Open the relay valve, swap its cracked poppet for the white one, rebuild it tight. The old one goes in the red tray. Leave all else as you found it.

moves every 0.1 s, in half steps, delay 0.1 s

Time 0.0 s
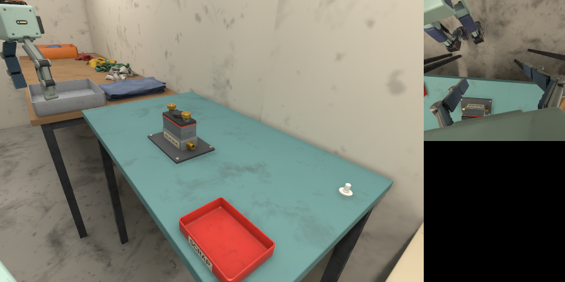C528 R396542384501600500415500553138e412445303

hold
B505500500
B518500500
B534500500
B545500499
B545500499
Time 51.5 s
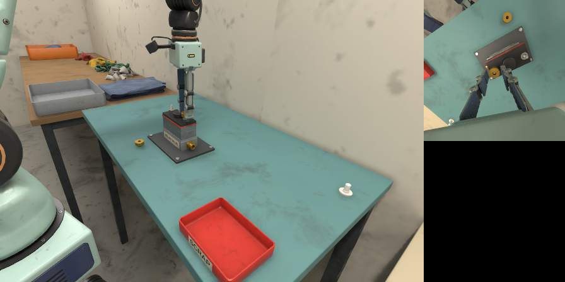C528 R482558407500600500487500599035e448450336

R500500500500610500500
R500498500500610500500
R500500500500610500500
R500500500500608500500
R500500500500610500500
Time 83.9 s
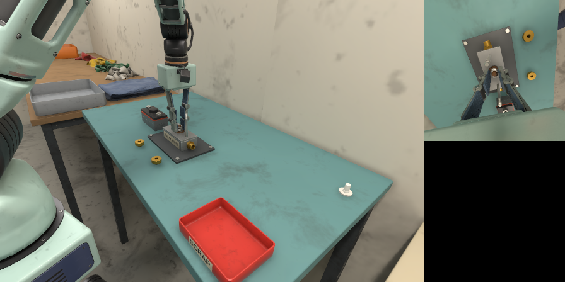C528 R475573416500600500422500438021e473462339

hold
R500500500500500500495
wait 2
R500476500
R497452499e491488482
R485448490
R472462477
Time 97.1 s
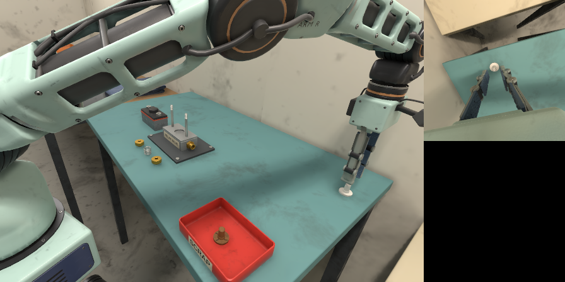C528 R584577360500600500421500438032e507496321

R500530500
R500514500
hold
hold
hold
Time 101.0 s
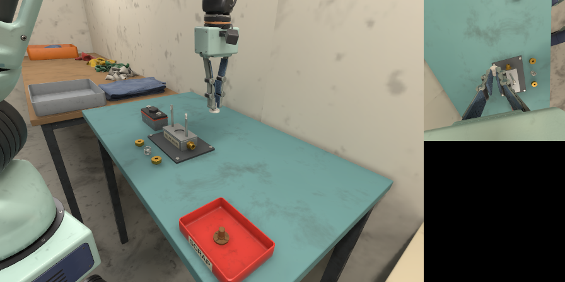C528 R497549405501600499421501439011e463454329

R404504549e487500523
R422520541
R447542528
R468572517
R484592508
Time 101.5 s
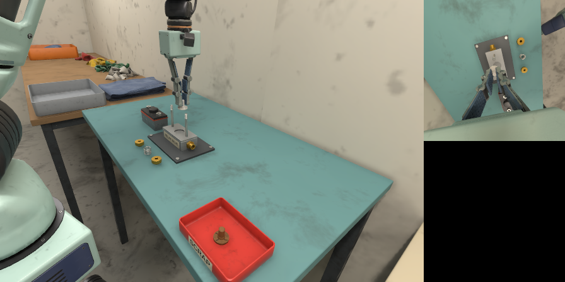C528 R476558416501600499421500438011e462456336

R496582502
R500552500
R499524498
hold
hold
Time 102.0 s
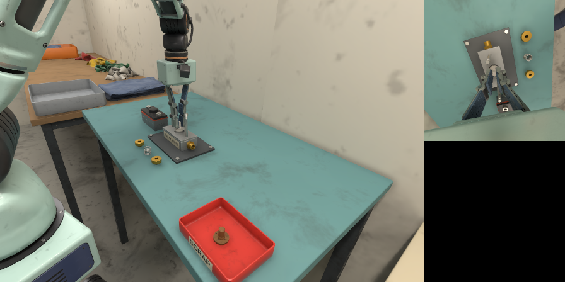C528 R475571416500600500421500438011e466459340

hold
R501502502
R500504500
R500510500
R500514500
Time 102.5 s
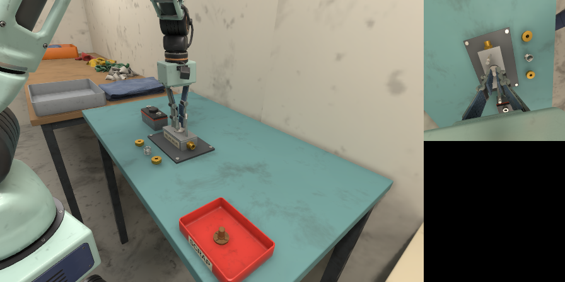C528 R475572416501600500421500438011e466459341

R500512500
hold
hold
R500502500500500500521
R500500500
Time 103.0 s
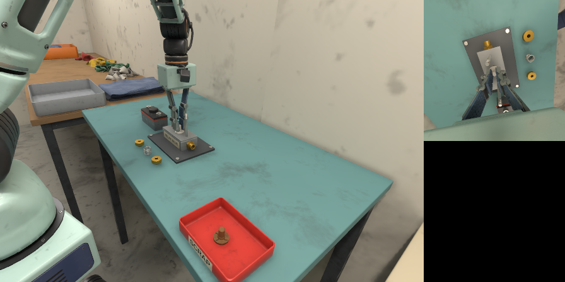C528 R475573416500600500421500438016e467460341

hold
hold
hold
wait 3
R500490500
R500474500
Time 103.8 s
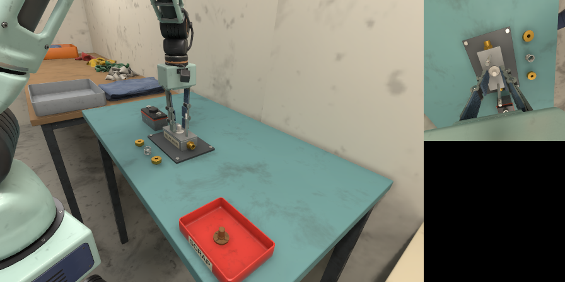C528 R475573416500600500421500438032e466459341

R489466492
R470464478
R449474459
R429488443
R425506440
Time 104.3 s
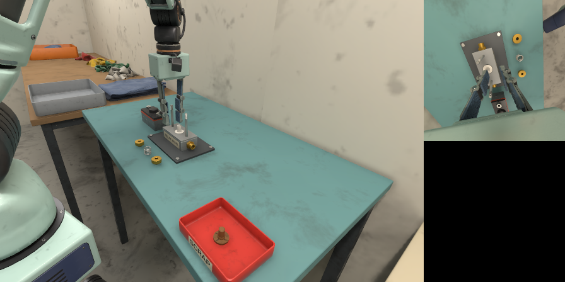C528 R467566410501600500421501438032e456452333

R432522445
R449540459
R470556478
R489548492e529512521
R499522498e522508511
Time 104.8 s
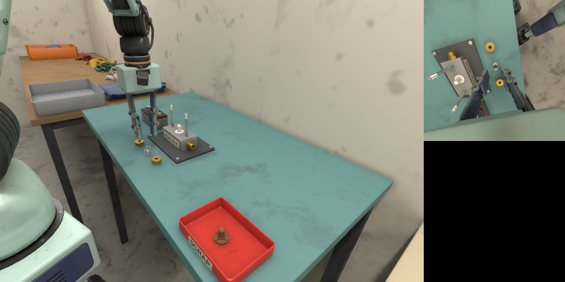C528 R453575398501600500421501438032e452450332

Re505504502
R500500500
hold
R500512500
R500532500
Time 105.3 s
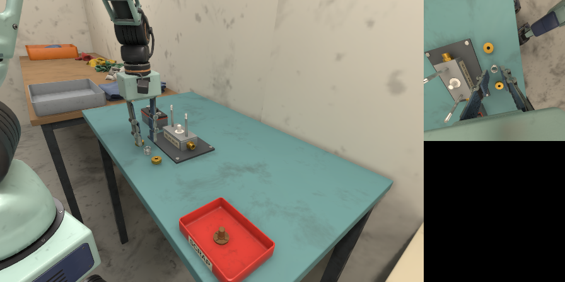C528 R453577399501600500421500438032e453451332

R500542500
R500536500
R500522500
R500508500
hold
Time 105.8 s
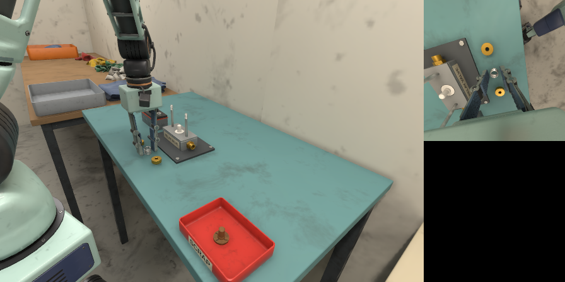C528 R453585398500600500421500438032e457453337

hold
R500500500500500500485
hold
hold
hold
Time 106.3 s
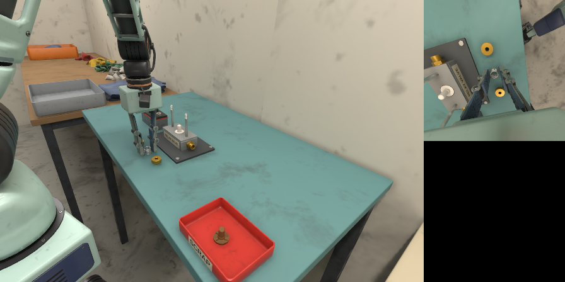C528 R453585398500600500421500438021e457453337

hold
R500500500500500500495
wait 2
R500490500
R500476500
R501456502
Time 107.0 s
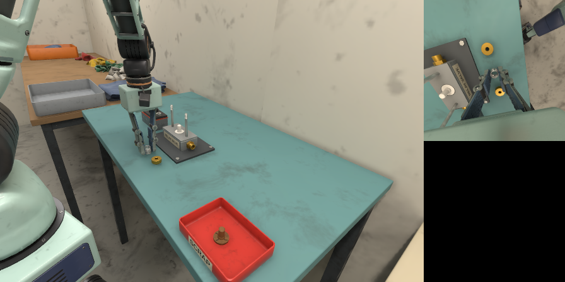C528 R453583398501600500421500438021e455452335

R505438504
R515426510
R526426518
R539448531
R554474541
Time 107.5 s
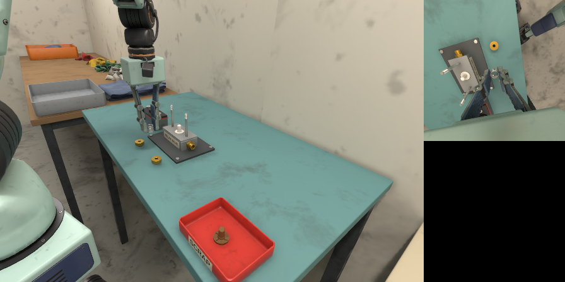C528 R459565403501600500421500438021e451449329

R566492551
R569500554
R559510546
R544520535
R524528519
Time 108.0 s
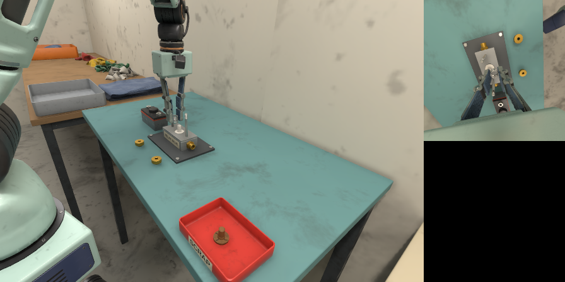C528 R475566415500600499421499438021e464457339

R507532505
R499534498
R499530498e514510506
R500518500
hold
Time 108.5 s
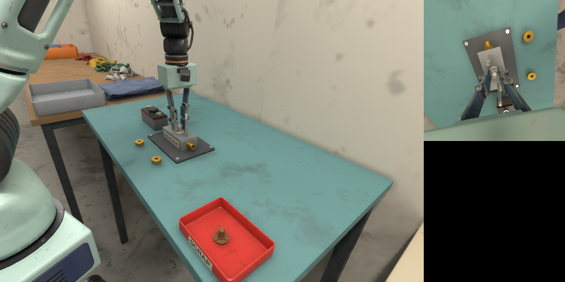C528 R476574416500600500421500438021e467460341

hold
R500500500500500500540
R500500500500500500540
R500500500500500500540
R500500500500500500540
R500500500500500500540
R500500500500500500540
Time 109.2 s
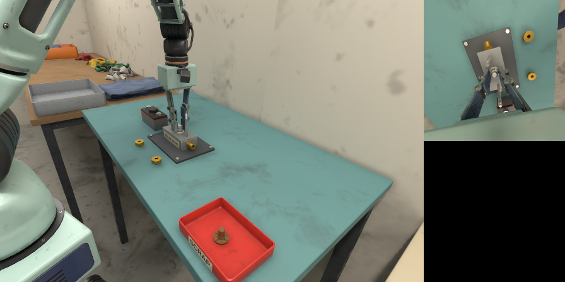C528 R476574416500600500421500438038e467460341

R500500500500500500540
R500500500500500500540
R500500500500500500540
R500500500500500500540
R500500500500500500540
